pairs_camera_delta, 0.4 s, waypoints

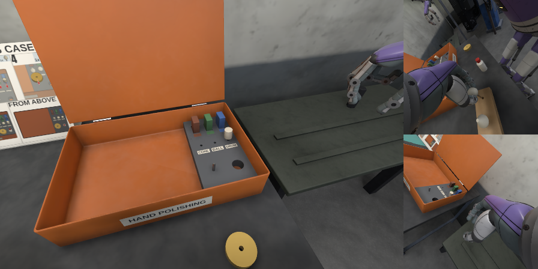R 329 -65 367, 0 72 69, -65 -53 55, 31, tips 15 24 125, 23 70 126, 6 69 125, -10 40 66. L -301 239 258, -1 72 69, -94 24 -25, 17, tips 15 -29 124, 24 -61 125, 6 -61 125, -10 -43 56. Base. Head -12 44. Camera 451, 0 -72 -69

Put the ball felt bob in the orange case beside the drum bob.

R: position x=+0 y=+0 z=+0 grip=-1 thumb thumb_x=+0 thumb_y=+0 thumb_z=+0 index index_x=+0 index_y=+0 index_z=+0 middle middle_x=+0 middle_y=+0 middle_z=+0 ring ring_x=+0 ring_y=+0 ring_z=+0 | L: position x=+3 y=-47 z=-33 grip=-14 thumb thumb_x=+2 thumb_y=-14 thumb_z=-4 index index_x=-1 index_y=+7 index_z=-2 middle middle_x=+0 middle_y=+5 middle_z=-2 | base forward=+0 left=+0 turn_left=+0.0 | head pan=+0.1 tilt=+0.0
